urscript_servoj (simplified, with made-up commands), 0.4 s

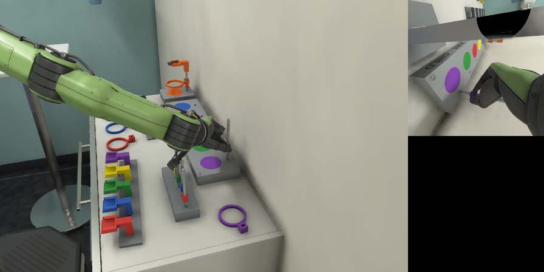R joints -30 80 34 57 16, 335 -773 80, 57 -53 -63, 68 73 0, 3, tips 15 33 124, 16 58 126, 6 45 62, -10 43 55. Torso joints 722. Base. Camera -349 -1106 602, 72 43 -54, 50 -86 0
servoj([-0.5299, 1.3989, 0.5957, 0.9895, 0.2742])
rq_move(247)
set_thumb([0.015, 0.033, 0.124])
set_index([0.016, 0.058, 0.126])
set_middle([0.006, 0.045, 0.062])
set_ring([-0.010, 0.043, 0.055])
set_torso([0.722])
set_base([0.000, 0.000, 0.0000])

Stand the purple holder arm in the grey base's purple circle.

rq_move(254)
set_thumb([0.017, 0.044, 0.121])
set_index([0.018, 0.048, 0.122])
set_ring([-0.010, 0.042, 0.056])
set_torso([0.704])
set_base([0.000, 0.000, -0.0003])
